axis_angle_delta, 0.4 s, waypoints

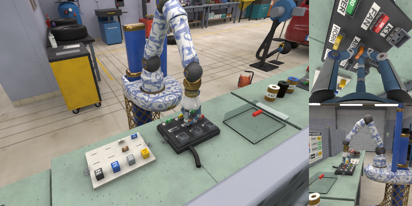R 437 1 923, 3 -1 -100, 100 2 3, 9, tips 0 -16 146, 6 8 145, -9 8 145. Base. Camera 916 -417 1450, -75 37 -56, 47 88 -4

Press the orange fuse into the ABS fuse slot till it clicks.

position: 1.8 0.0 2.0; rotation: 0.33 0.78 -0.53 1.9; gripper: 3.1; thumb: 0.0 -0.7 0.0; index: 1.4 0.4 0.2; middle: -1.0 0.4 0.1
base: 0.0 0.0 0.0
